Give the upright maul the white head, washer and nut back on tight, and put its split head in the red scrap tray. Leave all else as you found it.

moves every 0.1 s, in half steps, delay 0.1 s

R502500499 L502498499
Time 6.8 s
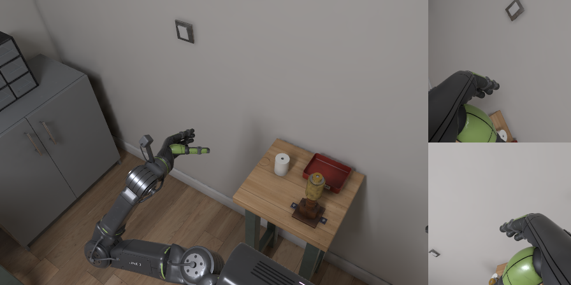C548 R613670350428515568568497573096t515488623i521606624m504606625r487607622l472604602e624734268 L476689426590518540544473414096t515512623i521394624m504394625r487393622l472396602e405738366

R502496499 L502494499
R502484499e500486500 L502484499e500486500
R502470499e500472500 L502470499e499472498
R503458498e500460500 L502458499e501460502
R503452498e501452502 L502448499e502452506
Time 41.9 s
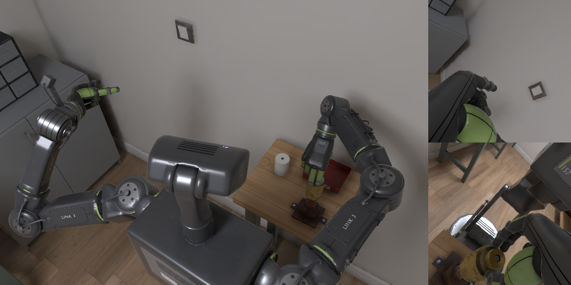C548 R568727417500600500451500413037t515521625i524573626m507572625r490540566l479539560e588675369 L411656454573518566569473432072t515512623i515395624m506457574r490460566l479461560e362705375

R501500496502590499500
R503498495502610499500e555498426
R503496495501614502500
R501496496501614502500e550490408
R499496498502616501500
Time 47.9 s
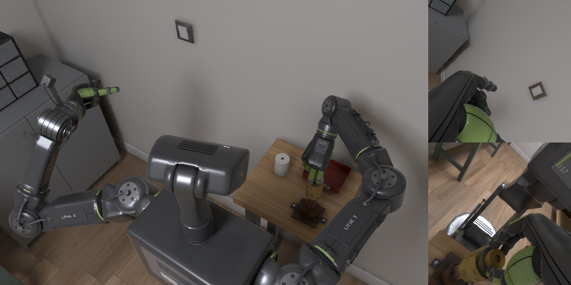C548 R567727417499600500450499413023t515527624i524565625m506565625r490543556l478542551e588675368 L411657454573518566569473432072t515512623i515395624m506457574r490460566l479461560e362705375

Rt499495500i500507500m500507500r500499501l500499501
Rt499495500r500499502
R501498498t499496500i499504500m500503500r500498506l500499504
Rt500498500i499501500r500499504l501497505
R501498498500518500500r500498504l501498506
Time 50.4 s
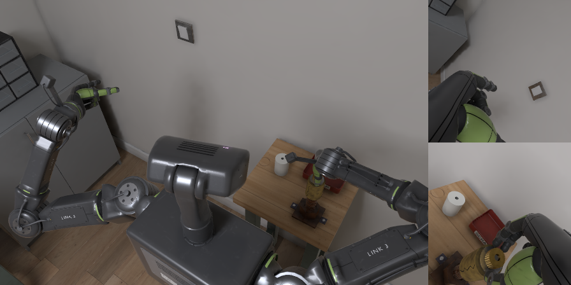C548 R568727417500600499544501590036t515522625i524572626m506572625r490540566l478539559e599654337 L411656454573518566569473432072t515512623i515395624m506457574r490460566l479461560e362705375

R499498502500612500500
R500500500500614500500
R502500499500614500500e438490587
R501500498498614501500e435490577
R501500498498614501500
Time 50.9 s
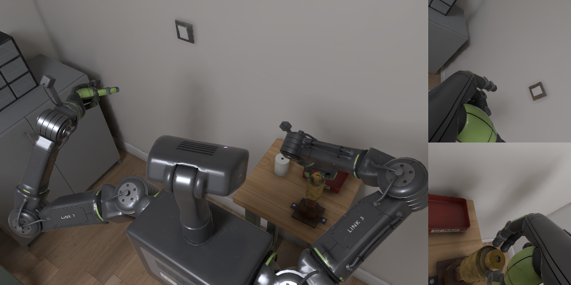C548 R568727417500600500599500517036t515522625i524572626m506572625r490540566l478539559e587651357 L411657454573518566569473432072t515512623i515395624m506457574r490460566l479461560e362705375

R501500498500598500500t500509500i500491500m501492500e461516551
R501498498500560500500t500504500i500498500m500499500
R501498498500524500500t500502500i500498500m500499500
Rt500500499i500494500m500495500
Rt500501500i500494500m500495500
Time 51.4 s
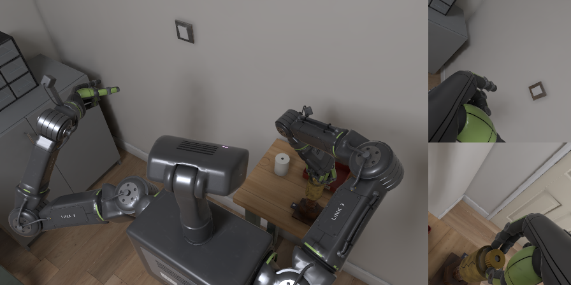C548 R568727417500600500585499448029t515525625i524569626m506570625r490540566l478539559e578653368 L411657454573518566569473432072t515512623i515395624m506457574r490460566l479461560e362705376

Rt500501500i500494500m500495500
Rt500502500i500497499m500499500
Rt501511497i499494498m500497498r500500499l501500499
Rt502519495i498491497m500493497r500500497l501501497
Rt502521494i498490497m500492497
R501498498501478502500i498489496r500500497
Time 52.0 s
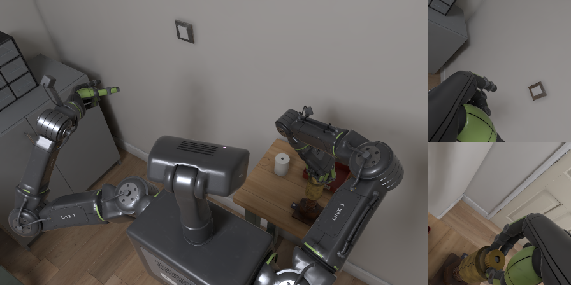C548 R568727417500600500585499448023t515527624i524564626m506565625r490540565l479539558e578653368 L411657454573518566569473432072t515512623i515395624m506457574r490460566l479461560e362705375

R501498498501434502500i498488497m499491497r500500497l501500498
R501498498500400500500t501514497i499491498m500494498l500500498e532478451
R501498498500388500500t501515496m500494498r500500497l500500498
R501498498500388500500t501517495i499490497m500493498r500500497l500500498e552492427
R499498498500388500500t501519494i498489496m500492497l500501498
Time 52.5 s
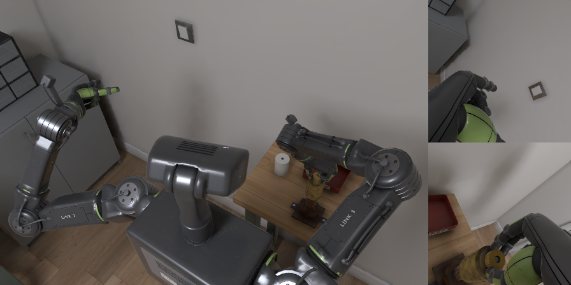C548 R568727417500600499598500522022t515527624i524564626m506564625r490540560l479540554e588650353 L411656454573518566568473432072t515512623i515395624m506457574r490460566l479461560e362705375

R499498498500388500500t501520494r500501498l500501498e559516410
R501498498500388500500r500501498l500501498
R501498498500394500500e546528414
R501498498500410500500e527514434
R501498498501422502500r500501499l500501499
